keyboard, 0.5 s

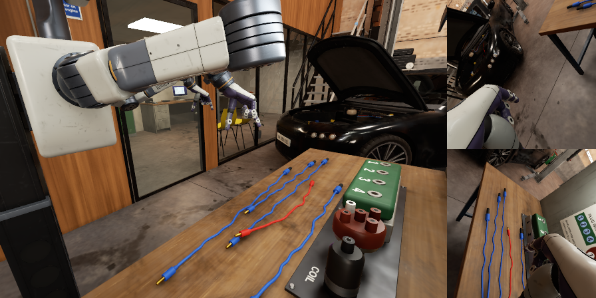R 65 136 697, 6 99 -16, 94 0 34, 72, tips 15 -12 123, 15 105 124, 6 43 75, -10 40 66, -22 39 60. L -125 136 1220, -6 98 17, -94 0 -35, 72, tips 15 12 123, 15 -105 124, 6 -43 74, -10 -40 67, -21 -39 60. Base. Camera 1202, -1 30 95, 100 3 0

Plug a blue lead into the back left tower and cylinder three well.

B 41 4 -13.5
